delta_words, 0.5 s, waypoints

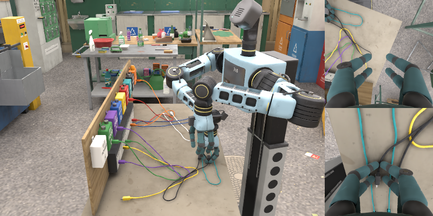R 213 791 1186, 0 100 2, -100 0 4, 1, tips 19 -7 131, 19 10 132, -19 16 131, -19 -17 131. L 128 542 887, -2 100 0, 25 0 -97, 30, tips 19 23 131, 19 -23 131, -19 -23 131, -19 23 131. Base. Camera 1657, -1 40 92, 100 1 0

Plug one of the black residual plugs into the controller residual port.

R right 1 down 2 tipaway 0 close 1t500525486i500465477m500468481r500532481 L right 0 close 1t500500500i500500499m500500500r500500500 B500500500
